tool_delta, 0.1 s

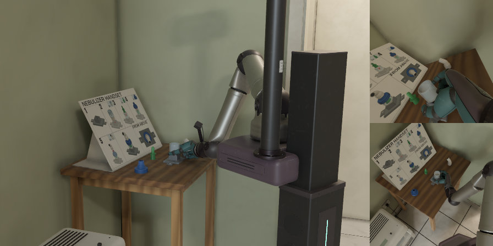R -39 546 1972, -89 35 29, 31 -2 95, 37, tips 15 11 124, 15 82 125, 6 43 74, -10 40 65, -22 39 59. Camera 589, 0 21 98, 100 -1 0

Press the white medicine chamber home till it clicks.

R500500500500499500501t500500500i500501500m500500500r500500501l501500500
